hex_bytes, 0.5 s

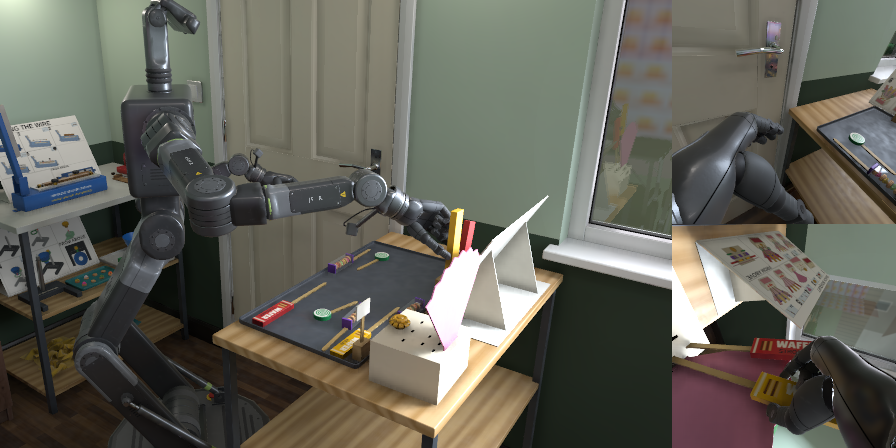R 243 499 1190, 67 56 -48, 51 11 85, 19, tips 15 22 124, 15 69 126, 7 44 68, -10 41 61, -22 41 55. L -122 649 1942, 53 71 -47, -73 10 -67, 96, tips 15 12 123, 21 -106 124, 4 -106 125, -13 -107 122, -28 -104 102. Base. Camera 789, 1 35 94, 100 -2 0

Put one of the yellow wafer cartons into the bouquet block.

8D17FA886800800800F40800800800800800800800800800800800800800800800800800800800800800000800800800800800800800800800800800800800800800800800800
